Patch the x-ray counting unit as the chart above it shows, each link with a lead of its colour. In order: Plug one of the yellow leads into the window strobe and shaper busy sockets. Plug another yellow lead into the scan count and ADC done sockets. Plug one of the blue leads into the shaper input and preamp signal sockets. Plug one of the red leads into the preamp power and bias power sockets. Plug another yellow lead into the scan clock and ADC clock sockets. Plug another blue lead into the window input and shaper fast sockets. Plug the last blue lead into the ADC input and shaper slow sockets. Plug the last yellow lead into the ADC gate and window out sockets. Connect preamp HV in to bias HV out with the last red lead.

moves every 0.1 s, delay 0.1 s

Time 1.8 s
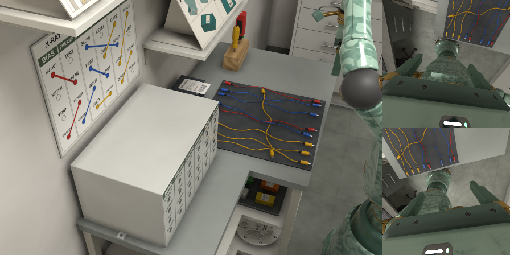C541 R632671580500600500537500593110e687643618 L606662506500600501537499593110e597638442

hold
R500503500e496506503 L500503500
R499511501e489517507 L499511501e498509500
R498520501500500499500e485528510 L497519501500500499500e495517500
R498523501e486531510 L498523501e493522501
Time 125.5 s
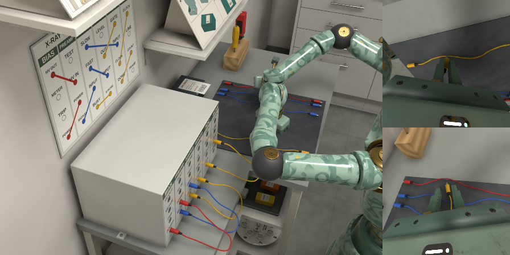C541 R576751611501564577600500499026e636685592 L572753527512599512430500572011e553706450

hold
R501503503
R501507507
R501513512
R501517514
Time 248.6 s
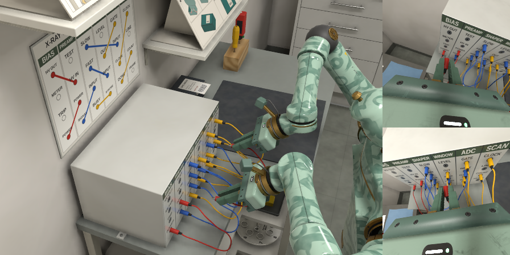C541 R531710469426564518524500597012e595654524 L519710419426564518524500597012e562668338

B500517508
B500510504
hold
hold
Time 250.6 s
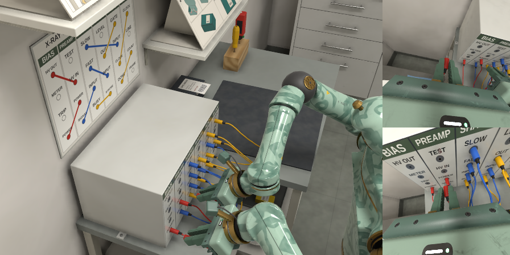C541 R505731443429565529538500592012e574670487 L500710394429564528537500593012e570684314

R492506504
hold
hold
hold
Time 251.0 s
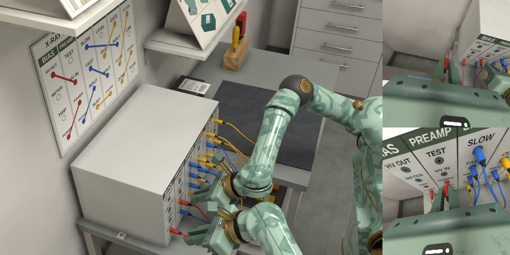C541 R503732444429564529538500592012e573671488 L500710394429564528537500593012e570684314

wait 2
R499499501
R496498502
R493498504
R491498505500500501500
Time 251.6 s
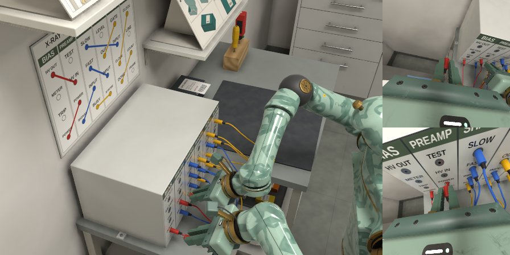C541 R501732445429564529538500592012e573672488 L500710394429564528537500593012e570684314

R490498505
R491498505
R492498504
R492499503
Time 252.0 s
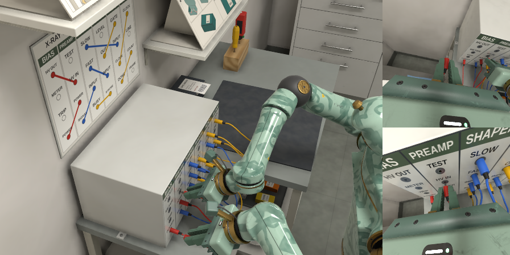C541 R497732447429564529538500592012e572673489 L500710394429564528537500593012e570684314

R492500503
R492500504
R492500504
R492501503
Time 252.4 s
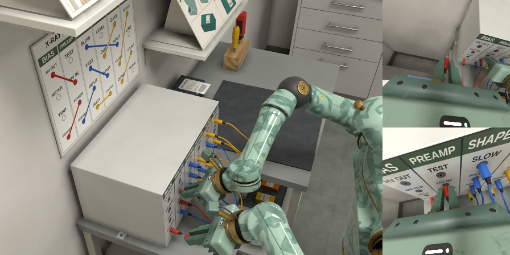C541 R496732447429564529538500592012e572674489 L501710394429564528537500593012e570684314

R492501503
hold
hold
R499500501
R502499500
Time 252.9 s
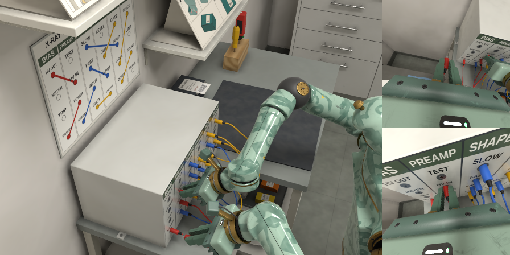C541 R495732448429564529538500592012e572674489 L501710394429564528537500593012e570684314

R502499499
hold
R502499499
hold
hold
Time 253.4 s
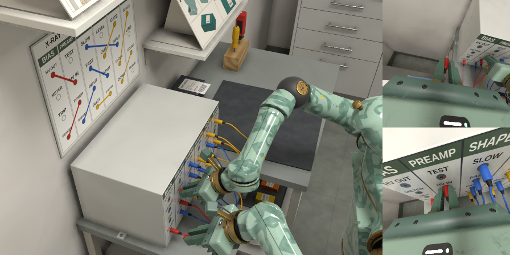C541 R495732448429564529538500592012e572674489 L500710394429564528537500593012e570684314

R502499499500500500514
hold
hold
hold
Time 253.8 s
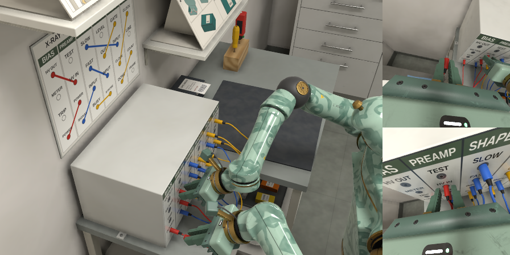C541 R495731447429564529538500592026e572673489 L500710394429564528537500593012e570684314

R502498500
R505496499
R510491496
R516486494
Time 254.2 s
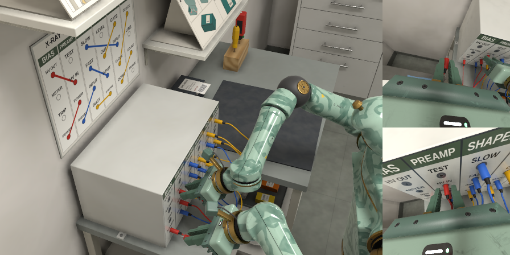C541 R497730447429564529538500592026e573672489 L500710394429564528537500593012e570684314

R522482495e508486505 L501500503
R527479500 L502502509
R531478509 L502504519
R534478518 L503506529
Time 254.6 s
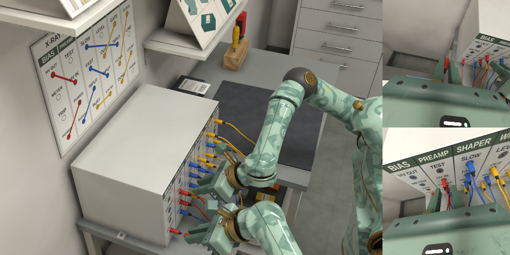C541 R507722447428563529538500593026e577664492 L500711397429564528537500593012e568683316

R536479526500500499500 L504509539500501500500
R537480532 L505512546e476484534
R535481533 L504513548
R532483531 L501512545
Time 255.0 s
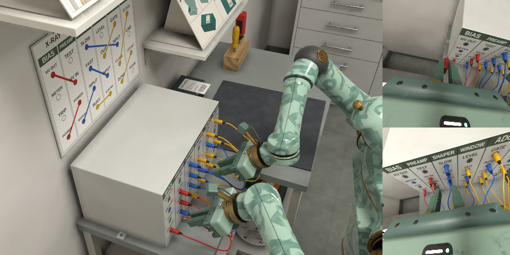C541 R522714458428564528537500593026e587655506 L502716415429565528537500593012e558677330

R526487524 L496511537
R518491516500500499500 L492510526
R510494508 L490508516
R504497503 L491504507
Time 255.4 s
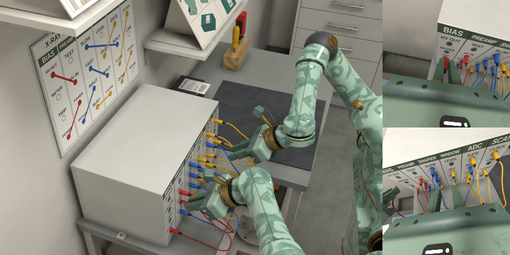C541 R530710466429564528537501593026e593651514 L499720427429565529538500593012e551676341

L494501502
hold
L500500500
hold
hold
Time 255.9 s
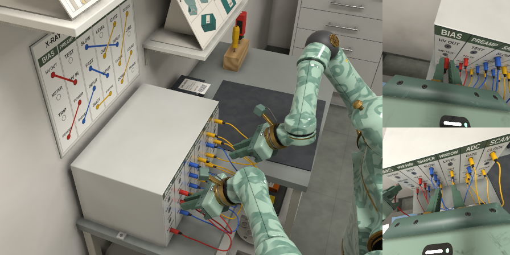C541 R530709466429564528537500593026e593651514 L497721428429564529538500593012e551677342

hold
L498498500
L495498501500500501500
L491497503
L489497504
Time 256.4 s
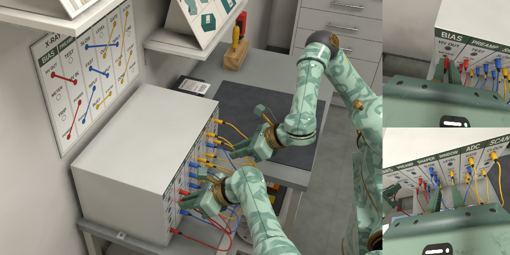C541 R530709466429564528537500593026e593651514 L495720428429564529538500593012e550677342

L488498504
L489499504
L491499504
L491500504
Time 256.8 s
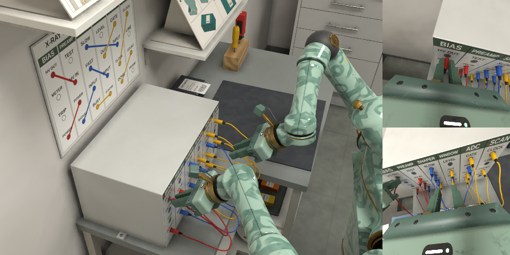C541 R530709466429564528537500593026e593651514 L490720430429564529538500593012e549678345

L491500504
L492501504
L492501503
hold
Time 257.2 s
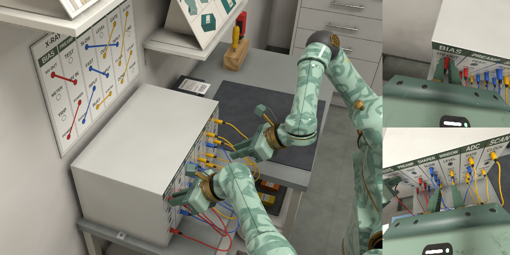C541 R530709466429564528537500593026e593651514 L489720430429564529538500593012e548678346

hold
L496500502
L499500501
L502499499
L503499499
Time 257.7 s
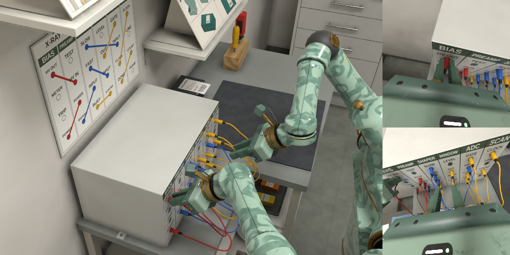C541 R530710466429565528537500593026e593651514 L489720430429564529538500593012e548678346

hold
hold
L503499500500500500514
hold
hold
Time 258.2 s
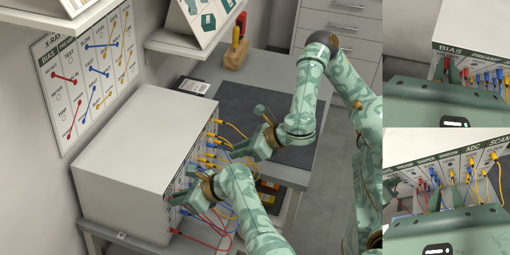C541 R530709466429565528537500593026e593651514 L489720430429564529538500593024e548678346

hold
R501500503500500500524 L502499499
R502500506500499500500 L504496498
R503499513500497500500 L509492497
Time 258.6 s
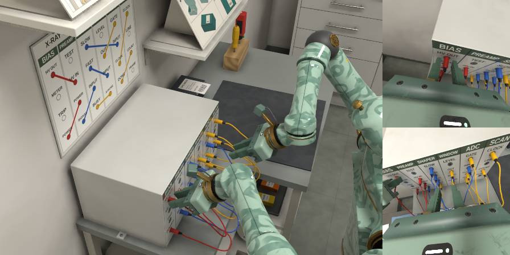C541 R530710466429565528537500593037e594651515 L490720430429564529538500593026e549678345

R505499521500496500500 L514487495
R507499530500495500500 L520484493500500500524
R508499535500494500500 L526482490500499500500
R509500535500494500500 L531484489500496500500
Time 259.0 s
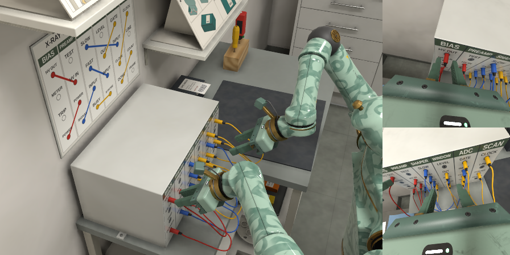C541 R532709476427565523531500595050e600654529 L496714427428564529538500593043e553674341

R508500533500494500500e522516539 L536488487500493499500
R506499525501495500500e515518532 L538492487500492499500
R504500517501497500500e509516523 L538495488500492499500
R503500509e504510512 L531498490500492500500
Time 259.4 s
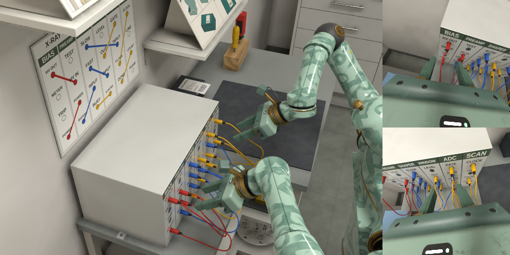C541 R535710488426565518523500597050e607661543 L511710422426564523529500596050e558668338

Re502504505 L522499493500494500500
L512500496
L505500498499499499500
R500499500
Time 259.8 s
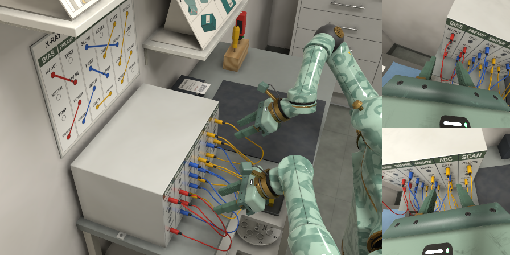C541 R535710490426564518523500597050e608662544 L519710420425564518523500597050e560666339

hold
hold
B497498500
B490493500
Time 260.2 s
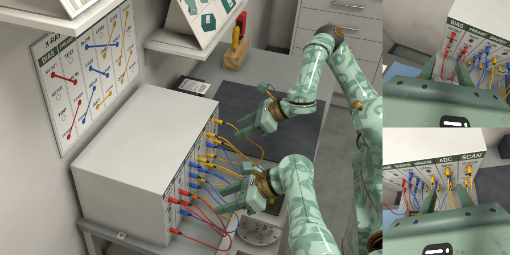C541 R535710490426564518523500597050e608662544 L519710420425564517523500597050e560665339

B480485500
B471477500
B464472500
B461470500
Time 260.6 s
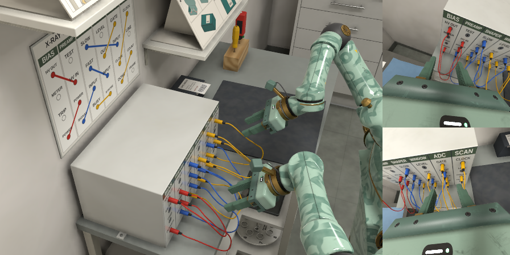C541 R544710494426565518523499597050e616662548 L527710424426564517523500597050e568665343

B461471500
B465474500
B472479500
B482486500
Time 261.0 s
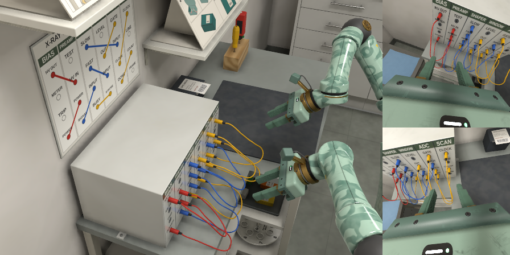C541 R562709502425564518523500597050e634662556 L545709432425564517523500597050e586665351

hold
L498501499
hold
hold
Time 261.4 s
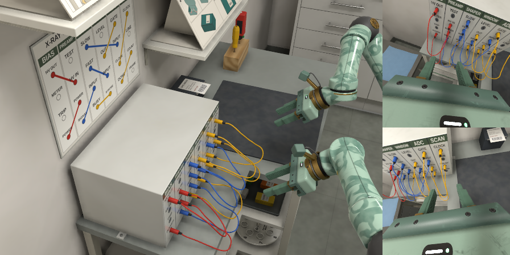C541 R567710504426564518523500597050e639662558 L550710434425564517523500597050e591665353

hold
hold
hold
hold
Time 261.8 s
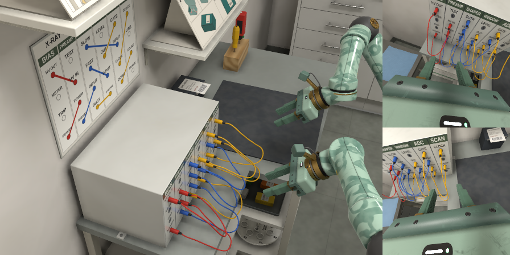C541 R567710504426564518523500597050e639662558 L550710434425564517523500597050e591665354

hold
hold
hold
hold
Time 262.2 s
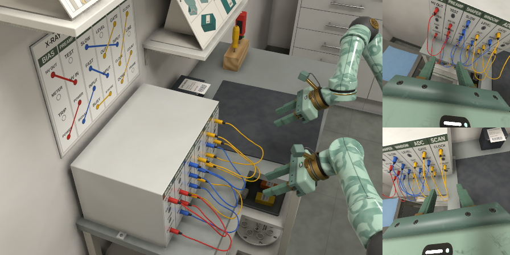C541 R567710504426564518523500597050e639662558 L550710434425564517523500597050e591665353

hold
hold
hold
hold
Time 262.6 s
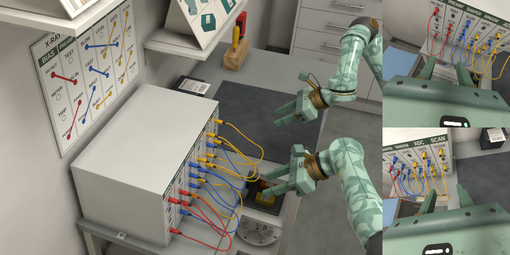C541 R567710504426564518523500597050e639662558 L550710434425564517523500597050e591665353

done
